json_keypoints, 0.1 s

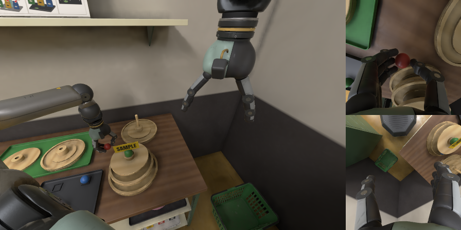R 407 48 440, 0 0 -100, 0 100 0, 126, tips 0 -75 145, 23 74 147, 0 74 147, -23 74 147. L 382 538 81, 1 1 -100, 87 -50 1, 32, tips 0 23 145, 23 -20 146, 0 -26 147, -23 -20 146. Base. Camera 132 39 609, 73 33 -60, 41 -91 0
{"right": {"points": [407.3, 48.2, 559.9, 407.4, -25.2, 440.1, 407.3, 120.9, 439.7], "thumb": [0.0, -75.3, 145.1], "index": [23.0, 73.6, 146.7], "middle": [0.0, 73.6, 146.7], "ring": [-23.0, 73.6, 146.7]}, "left": {"points": [381.1, 537.6, 200.9, 404.9, 525.4, 81.1, 360.0, 551.1, 80.8], "thumb": [0.0, 23.5, 144.9], "index": [23.0, -19.5, 145.9], "middle": [0.0, -26.0, 147.5], "ring": [-23.0, -19.5, 145.9]}, "base": [0.0, 0.0, 0.000]}

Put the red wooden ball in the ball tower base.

{"right": {"points": [408.6, 48.0, 558.8, 408.5, -25.3, 438.9, 408.5, 120.8, 438.7]}, "left": {"points": [393.7, 533.5, 199.6, 411.1, 525.0, 79.8, 379.1, 543.4, 79.5], "thumb": [0.0, 18.9, 143.5], "index": [23.0, -19.8, 145.9], "middle": [0.0, -18.7, 146.0], "ring": [-23.0, -19.8, 145.9]}, "base": [-0.1, -0.1, 0.000]}
